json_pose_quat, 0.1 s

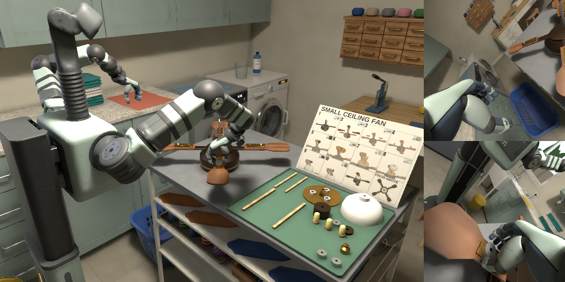R 494 -146 117, 1 0 -100, -57 82 -1, 35, tips 10 15 104, 19 62 105, 4 62 105, -10 59 102. L 426 331 282, 0 0 -100, -99 -17 0, 48, tips 13 -9 104, 17 -70 106, 4 -70 105, -10 -71 103. Base. Camera -271 -927 712, 62 66 -42, 72 -69 -1
{"right": {"position": [0.494, -0.146, 0.117], "rotation": [0.002, -0.299, 0.954, -0.003], "gripper": 0.035, "thumb": [0.010, 0.015, 0.104], "index": [0.019, 0.062, 0.105], "middle": [0.004, 0.062, 0.105], "ring": [-0.010, 0.059, 0.102]}, "left": {"position": [0.426, 0.331, 0.282], "rotation": [0.000, -0.764, 0.645, -0.002], "gripper": 0.048, "thumb": [0.013, -0.009, 0.104], "index": [0.017, -0.070, 0.106], "middle": [0.004, -0.070, 0.105], "ring": [-0.010, -0.071, 0.103]}, "base": [0.000, 0.000, 0.000]}

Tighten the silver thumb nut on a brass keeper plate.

{"right": {"position": [0.494, -0.147, 0.117], "rotation": [0.002, -0.300, 0.954, -0.003], "gripper": 0.034, "thumb": [0.012, 0.015, 0.104], "index": [0.017, 0.063, 0.105], "ring": [-0.010, 0.062, 0.102]}, "left": {"index": [0.018, -0.070, 0.105], "middle": [0.003, -0.070, 0.106]}, "base": [0.000, 0.000, -0.001]}
